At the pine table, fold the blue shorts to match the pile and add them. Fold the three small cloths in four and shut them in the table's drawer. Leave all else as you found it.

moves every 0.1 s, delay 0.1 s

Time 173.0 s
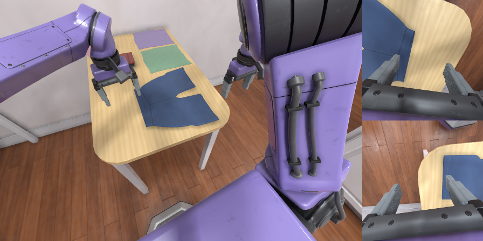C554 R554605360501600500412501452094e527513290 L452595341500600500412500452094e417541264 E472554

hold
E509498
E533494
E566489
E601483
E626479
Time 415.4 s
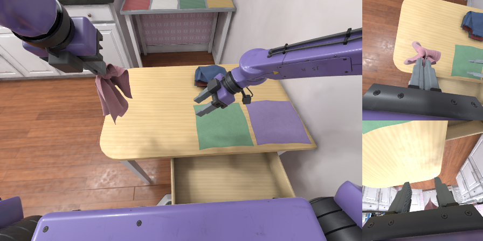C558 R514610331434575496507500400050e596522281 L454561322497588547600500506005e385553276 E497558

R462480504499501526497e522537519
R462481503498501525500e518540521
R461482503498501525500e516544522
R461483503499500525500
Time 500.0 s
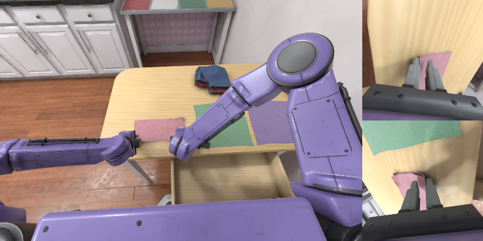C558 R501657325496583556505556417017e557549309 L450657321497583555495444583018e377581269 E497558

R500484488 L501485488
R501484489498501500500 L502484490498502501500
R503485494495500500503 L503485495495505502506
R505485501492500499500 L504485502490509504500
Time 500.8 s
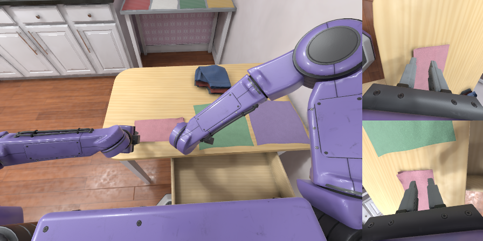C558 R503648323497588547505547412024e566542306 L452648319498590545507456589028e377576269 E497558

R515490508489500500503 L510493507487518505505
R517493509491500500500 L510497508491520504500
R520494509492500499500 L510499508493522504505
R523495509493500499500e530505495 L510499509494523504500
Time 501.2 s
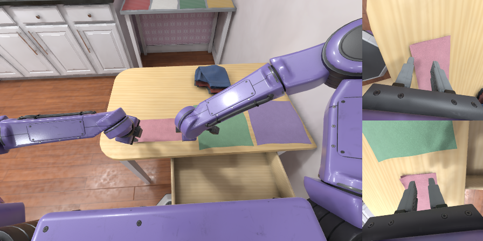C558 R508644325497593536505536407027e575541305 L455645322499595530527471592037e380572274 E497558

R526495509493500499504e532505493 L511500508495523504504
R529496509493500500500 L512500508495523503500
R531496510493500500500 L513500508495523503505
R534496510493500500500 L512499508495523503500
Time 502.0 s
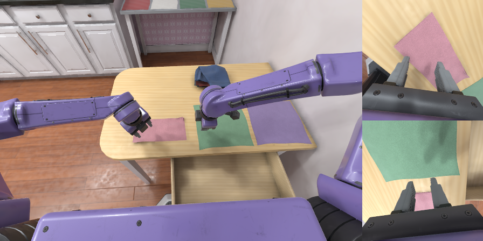C558 R526641332498598521506521403035e596543299 L462645327504598517571485569055e387568283 E497558

R547498511493500500503 L515500507495523503504
R550498512493500499500 L514500507495523503500
R552498512493500499500e532514478 L514500507496523503505
R554498513493500499500 L514500507496523503500
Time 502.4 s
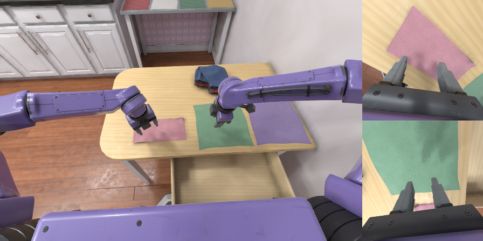C558 R541640336498599514506514401038e607547292 L466645329504599511586491550064e392567288 E497558

R557499513493500500504 L515500507496523503504
R560499513493500500500 L516500506495523504500
R560500512493500499500 L516500506495523503503
R554500511494500499500e518514483 L514499505496520503500
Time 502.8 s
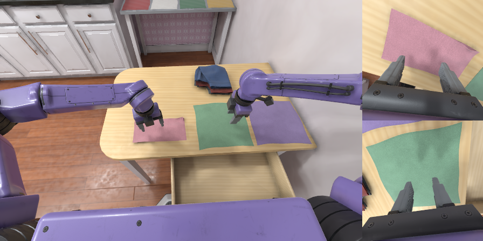C558 R559640340499600506506506400042e617551285 L471645332503600505596496526073e398565292 E497558

R543500509495500499500e513512488 L511499504497516502500
R528500505e508508492
L503500501
hold
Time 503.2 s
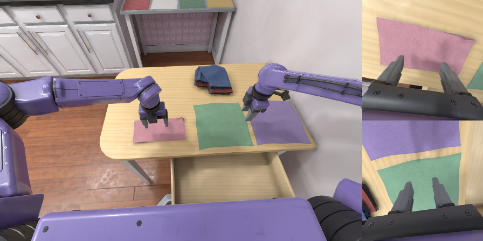C558 R574640344499600500506500400042e621555280 L475645333500600500600500507076e403564296 E497558

hold
hold
L500504500
L500508500
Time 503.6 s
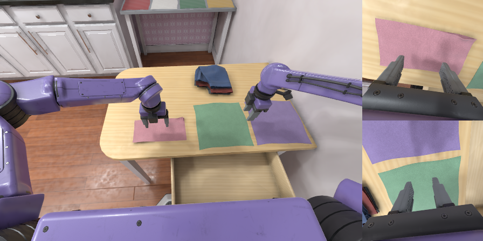C558 R575640344500600500506500400042e622555280 L475645333500600500600500506076e404564296 E497558

L500515501
L500520501
L500523502
L500523501
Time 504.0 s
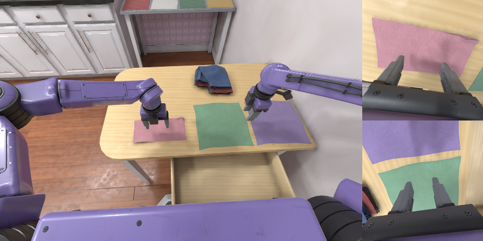C558 R575640344500600500506500400042e622555280 L475649333500600500600500507076e405566297 E497558

L500521501
L500517501
L500515500
L500514500
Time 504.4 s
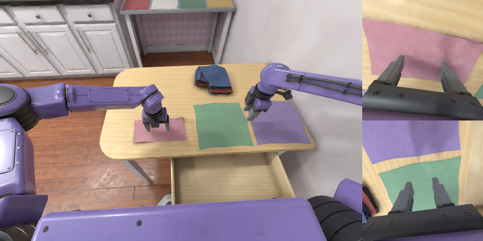C558 R575640344500600500506500400042e622555280 L475656334500600500600500507076e406570298 E497558

L500512500
L500510500
hold
L500503500
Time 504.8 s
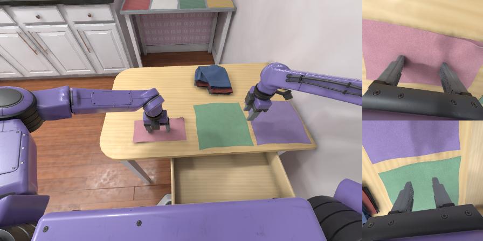C558 R575640344500600500506500400042e622555280 L475660334500600500600500506076e406572298 E497558

hold
hold
R500500501 L499502500499500500490
hold
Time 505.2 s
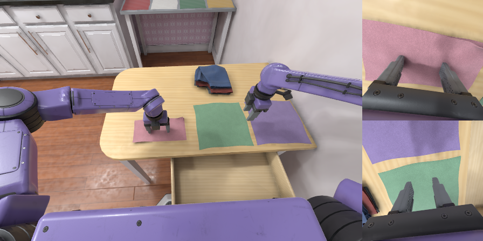C558 R575640344500600500506500400042e622555280 L475660334500600500600500507076e407572298 E497558

hold
hold
hold
L500502500500500500490
hold
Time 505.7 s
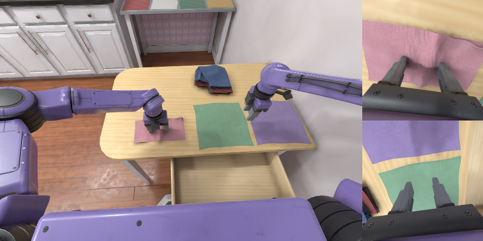C558 R575640344500600500506500400042e621555280 L475660334500600500600500507067e407572298 E497558

hold
hold
L500502500500501500490
hold
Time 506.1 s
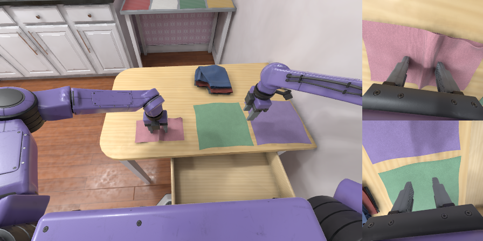C558 R575640344500600500506500400042e622555280 L475660334500600500600500507047e407572299 E497558

hold
L499502500500500500500
L499502500500500500490
hold
hold
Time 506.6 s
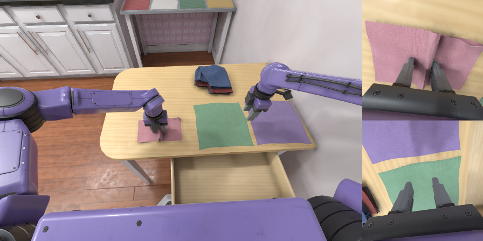C558 R575640344500600500506500400042e621555280 L475660334500600500600500506037e407572298 E497558

hold
L500502499500500500490
hold
hold
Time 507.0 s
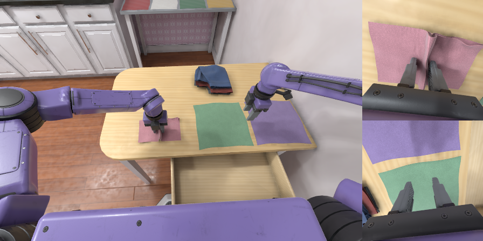C558 R575640344500600500506500400042e621555280 L475660334500600500600500506027e406572298 E497558

hold
L500502499499500500490
L500502500499500500490
L499502500500500500491
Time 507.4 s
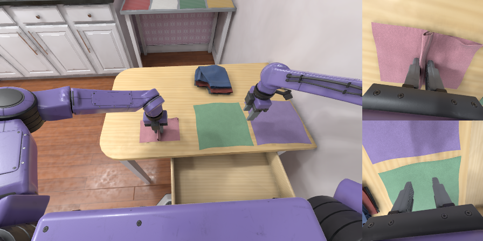C558 R575640344500600500506500400042e621555280 L475660334500600500600500506017e406572298 E497558

L499502500500500500500
L499502499500500500495
hold
hold
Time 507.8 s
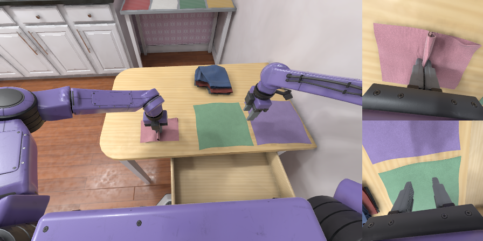C558 R575640344500600500506500400042e621555280 L475660334500600500600500506007e406572298 E497558

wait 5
L499496500
L499490500
L500479500
L500470500
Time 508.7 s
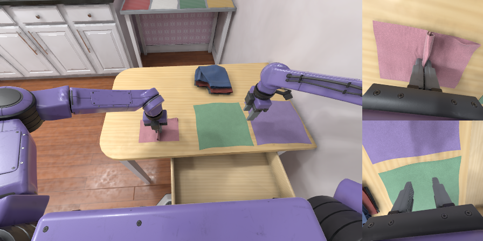C558 R575640344500600500506500400042e622555280 L475659334500600500600500506007e406571298 E497558

L501465499
L501463499
L503461497
L506460494
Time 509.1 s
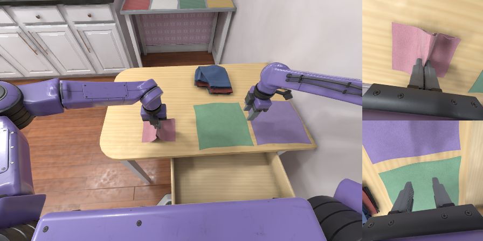C558 R575640344500600500506500400042e622555280 L475648334500600500600500506007e405566297 E497558

L511459488
L515462483
L520472477
L524483474
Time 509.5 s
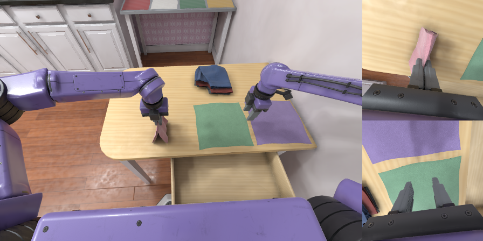C558 R575640344500600500506500400042e622555280 L479635330500600500600500506007e405560296 E497558

L531492470
L537497465500500499500
L544498459
L548499455500500498500
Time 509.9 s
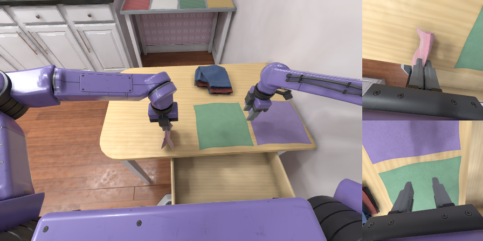C558 R575640344500600500506500400042e622555280 L488632320500600500600500506007e409557297 E497558

L553499452
L555500451
L556500451499500498500
L556500453
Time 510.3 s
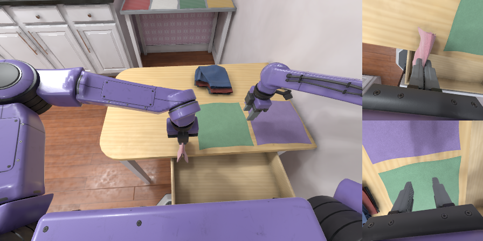C558 R575640344500600500506500400042e622555280 L505632306501600501600499506007e421558302 E497558

L553500457500500498500
L551500461500500498500
L550505464500500498500
L550511466500500497500
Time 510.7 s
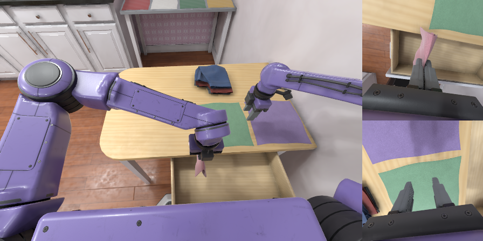C558 R575640344500600500506500400042e621555280 L522632292503600500600497506007e437559305 E497558

L549519469
L547526471500500497500
L541531475
L535533480500500497500
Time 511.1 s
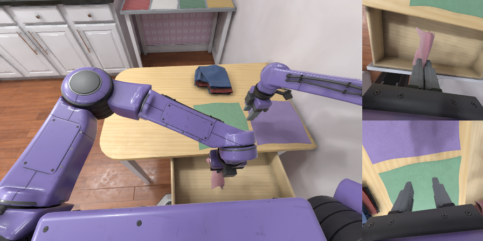C558 R575640344500600500506500400042e621555280 L538638282505600500600495506007e454564304 E497558

L526535485500500497500
L519536490501500497500
L513539493501500497500
L509540495501500497500
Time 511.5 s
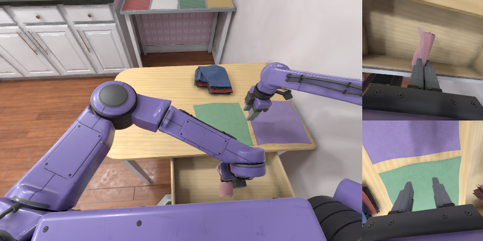C558 R575640344500600500506500400042e621555280 L546649278507600500600493506007e465571302 E497558

L506537497500500497500
L504530498
L502519499500500498500
hold
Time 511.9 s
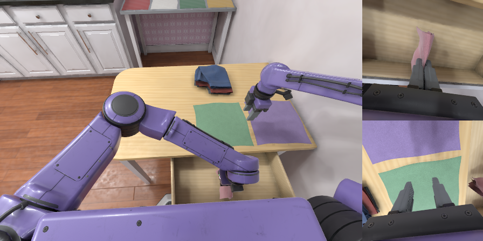C558 R575640344500600500506500400042e621555280 L548660276510600500599490506007e467578301 E497558

hold
hold
hold
hold
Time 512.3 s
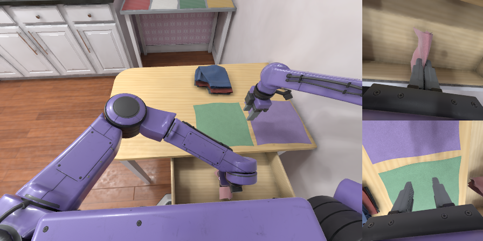C558 R575640344500600500506500400042e621555280 L549662276511599501599489506007e467580301 E497558

hold
hold
hold
hold
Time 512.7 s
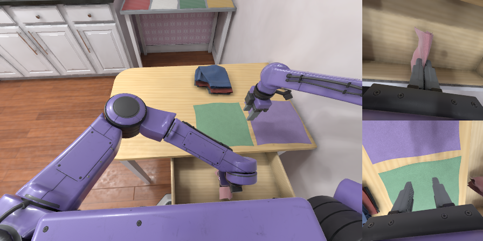C558 R575640344500600500506500400042e621555280 L549662276510599501599490506007e467580301 E497558

hold
L504501502500500498500
L509503503500500496500
L512506504500500494500
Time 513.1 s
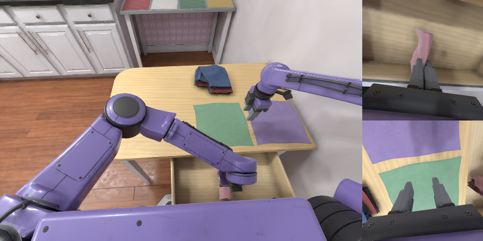C558 R575640344500600500506500400042e621555280 L549662277511599501599489506007e467580301 E497558

L512509504501500492500
L504511504501500492500
L495513502501500493500
L485513500500500495500
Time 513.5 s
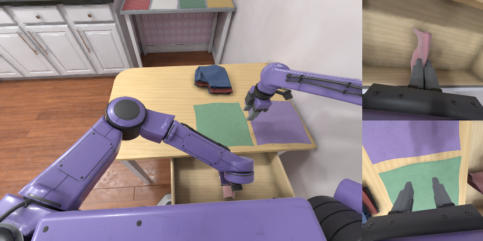C558 R575640344500600500506500400042e621555280 L552665278519598501598481506007e466583301 E497558

L480513499500500495500
L476511499500500496500
L474510498500500496500
L472510498500500496500
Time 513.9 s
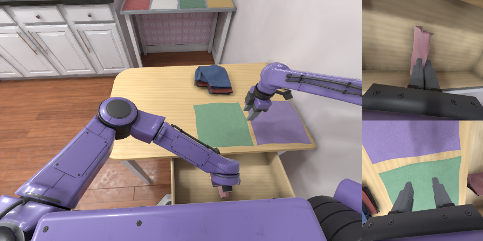C558 R575640344500600500506500400042e622555280 L546669278524597502597476506007e460586303 E497558

L472511498500500496500
L474513499
L475515499500500497500
L477517498500500497500
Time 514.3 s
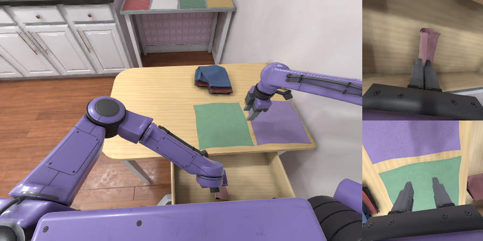C558 R575640344500600500506500400042e622555280 L537672277528596502596472506007e451587305 E497558

L477519498500500497500
L478519498500500497500
L479520499500500497500
L481519499500500497500
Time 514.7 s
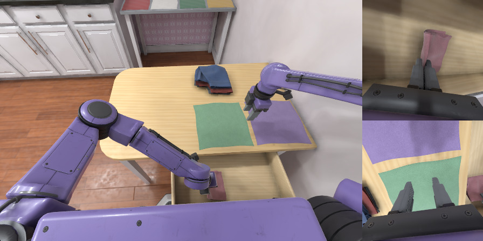C558 R575640344500600500506500400042e622555280 L530678277531595502595469506007e444590305 E497558

L482519499500500497500
L482516499
L483514499
L485511499
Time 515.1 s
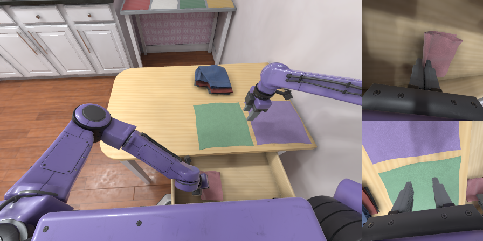C558 R575640344500600500506500400042e622555280 L524684276534594502594466506006e437594304 E497558

L488509499
hold
hold
hold
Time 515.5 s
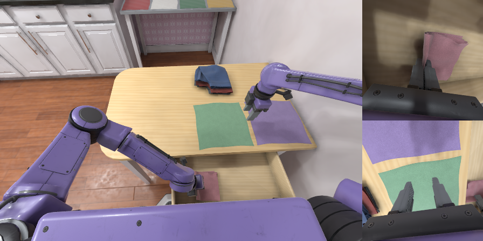C558 R575640344500600500506500400042e622555280 L521687276534594502594466506007e434595303 E497558

hold
L500499500500500500512
L499498500500500499526
L499495500
L497493500500500500510
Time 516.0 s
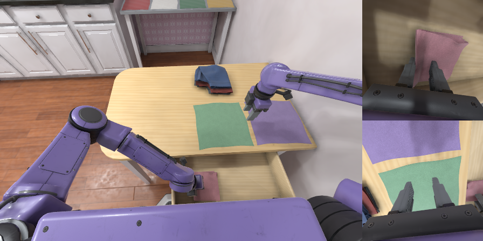C558 R575640344500600500506500400042e621555280 L521687276534594502594466506032e434595303 E497558

L496490500
L493487500
L489485499
L485484499
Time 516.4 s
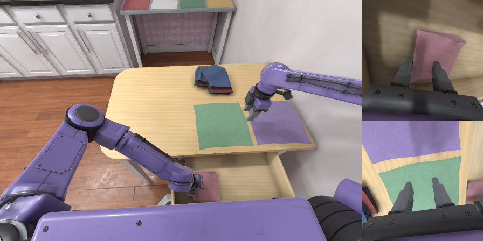C558 R575640344500600500506500400042e621555280 L520684276534594502594466506042e432593304 E497558

L483484499
L484481499
L489473500500500504500e496474504
L495466500500500507500e507468506
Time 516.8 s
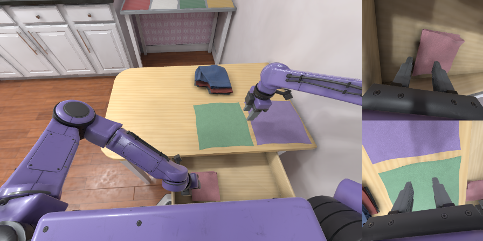C558 R575640344500600500506500400042e622555280 L515679276534594502594466506042e427589304 E497558

L499471500500500507500e512471506
hold
hold
L500498500
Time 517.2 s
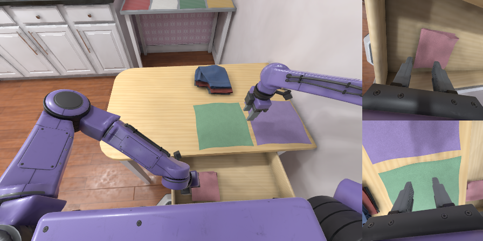C558 R575640344500600500506500400042e621555280 L513670276528596502596472506042e429581305 E497558

hold
hold
L501490502499498502500
L501479505499495504500
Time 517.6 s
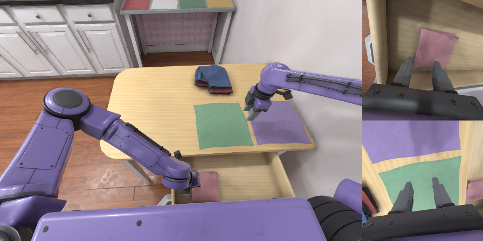C558 R575640344500600500506500400042e622555280 L514669276528596502596472506042e429580305 E497558

R500501501 L502464510498492507500
R501502501 L503456514497489509500
R501502502 L504457517497486510500
R502502501 L505464520496484509500
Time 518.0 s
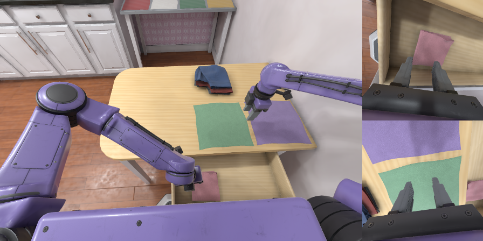C558 R575640344500600500506500400042e621555280 L514660278522598502597478513042e430574306 E497558

R502502501 L505475522497481507500
R501502501 L506482525497479505500
R501503501 L506487528498477504500
R501503501 L507490531498476504500
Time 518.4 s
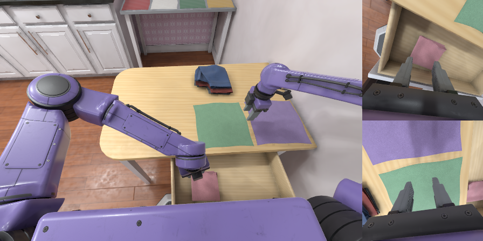C558 R576641345500600500506500400042e621555281 L515651285513599501594487533042e432569306 E497558

R501503501500499500500 L507491533498475503500
R501503501 L507493534498475503500
R501503501 L507493536498476503500
R501503501 L506494537498476503500
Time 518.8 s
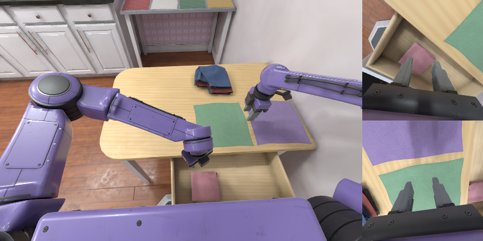C558 R576642345500600500507500400042e621556281 L518648295509600502582492557042e433569306 E497558

R501503501 L506495538499476503500
R501504501 L507496538499475503500
R501504501 L506497538499475504500
R501505500500499500500 L506497538498475503500
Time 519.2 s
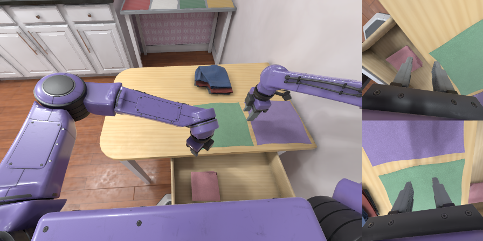C558 R576643345500600500507500400042e621556281 L520646307505600502564496577042e436569306 E497558

R501505500 L505498538498476503500
R502506501 L505499538499476502500
R502507502 L505501541499476502500
R502508502 L505504544500475501500
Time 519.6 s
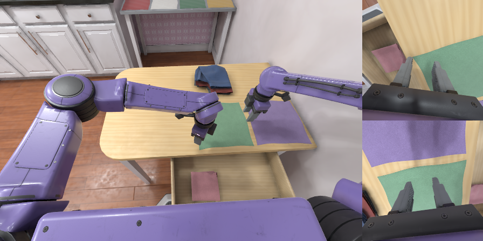C558 R577644345500600500508500400042e621556282 L521645319501600500541500591042e440570306 E497558

R502510502 L505508546500475500500
R503512502 L505511545501475500500
R503515502500499500500 L504514539501475500500
R502516502 L503516531501477500500
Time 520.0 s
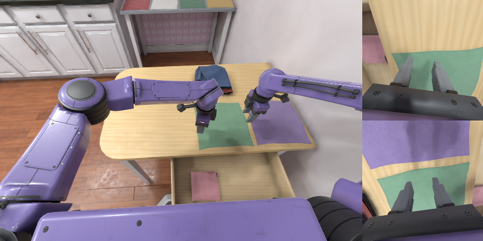C558 R578647346500600500508500400042e620557283 L523647333500600499515501599042e446573306 E497558

R501519501 L501519520501482500500
R500521500 L500521510501488500500
R500520500 L500521504
R500518500 L500519501
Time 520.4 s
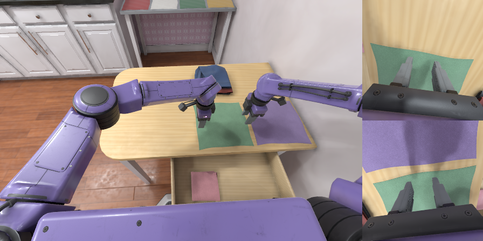C558 R578653347500600500509500400042e619559285 L524653341500600500493500600042e450578306 E497558

R500516500 L500516500
R500515500e499508504 L500514500
R500511500 L500511500
R500508500 L500508500
